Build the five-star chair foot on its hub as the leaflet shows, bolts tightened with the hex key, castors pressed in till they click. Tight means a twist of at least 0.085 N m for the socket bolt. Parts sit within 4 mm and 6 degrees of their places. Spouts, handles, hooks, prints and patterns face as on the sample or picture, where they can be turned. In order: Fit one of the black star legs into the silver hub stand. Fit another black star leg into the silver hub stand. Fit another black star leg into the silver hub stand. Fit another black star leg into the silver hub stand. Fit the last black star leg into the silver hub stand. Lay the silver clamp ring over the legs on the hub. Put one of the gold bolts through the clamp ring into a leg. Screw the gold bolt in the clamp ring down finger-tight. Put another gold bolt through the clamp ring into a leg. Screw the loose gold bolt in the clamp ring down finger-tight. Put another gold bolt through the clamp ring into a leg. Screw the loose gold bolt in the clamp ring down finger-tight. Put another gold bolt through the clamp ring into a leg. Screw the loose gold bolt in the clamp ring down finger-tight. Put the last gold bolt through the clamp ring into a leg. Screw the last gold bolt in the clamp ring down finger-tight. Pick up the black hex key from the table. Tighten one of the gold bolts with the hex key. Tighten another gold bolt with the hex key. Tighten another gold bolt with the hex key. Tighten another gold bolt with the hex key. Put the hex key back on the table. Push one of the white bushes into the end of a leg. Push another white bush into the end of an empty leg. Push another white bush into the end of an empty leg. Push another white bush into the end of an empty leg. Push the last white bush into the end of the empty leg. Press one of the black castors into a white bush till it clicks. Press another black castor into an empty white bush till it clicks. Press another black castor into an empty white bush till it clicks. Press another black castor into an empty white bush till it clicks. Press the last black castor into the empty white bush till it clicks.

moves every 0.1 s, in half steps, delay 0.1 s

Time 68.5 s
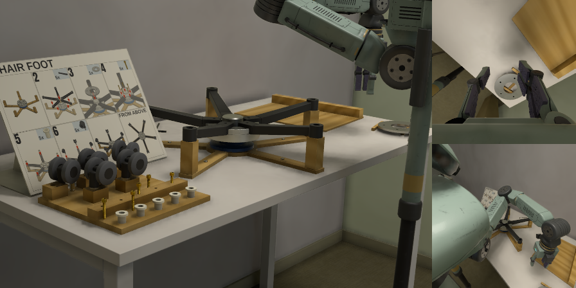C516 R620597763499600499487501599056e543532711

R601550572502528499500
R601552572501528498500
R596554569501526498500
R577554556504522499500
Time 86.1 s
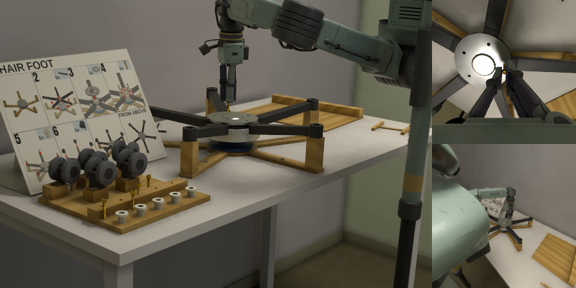C516 R515597718500600501479499598006e548540634

R500510500
R500510500
R500512500
R500512500
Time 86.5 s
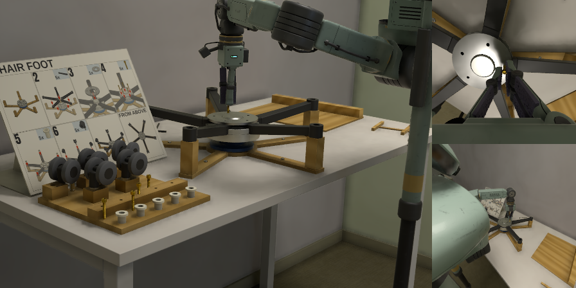C516 R515600719500600501479499598006e548541634

R502512499
R502512499
R500512500
R498512501
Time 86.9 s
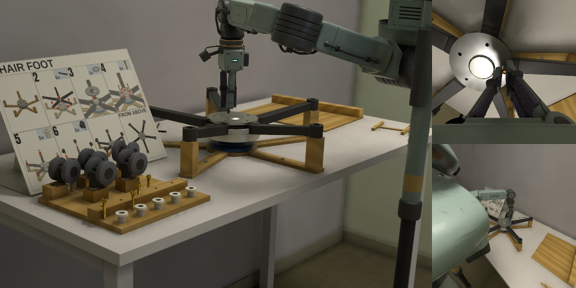C516 R515602718500600501479499598006e548542634

R500512500
R500510500
hold
hold
